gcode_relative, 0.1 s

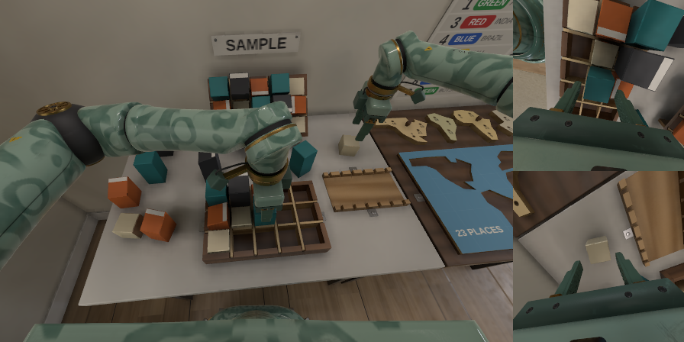R 620 -308 101, 1 0 -100, -99 16 -1, 61. L 372 -19 119, 0 0 -100, 100 9 0, 62. Base. Camera 169 -1 529, 57 0 -82, -1 -100 0

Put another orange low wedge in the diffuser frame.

T2 G91 G1 X-1.4 Y15.2 Z15.0 A0.2 B0.0 C-1.2 S62.0
